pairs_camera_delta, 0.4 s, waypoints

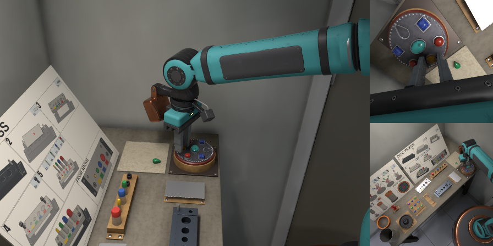R -7 60 957, -3 84 54, -54 44 -71, 23. Camera 619, 3 -84 -54

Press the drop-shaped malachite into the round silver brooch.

position x=-8 y=-9 z=-8 rotation rx=+0.0 ry=-0.4 rz=-0.3
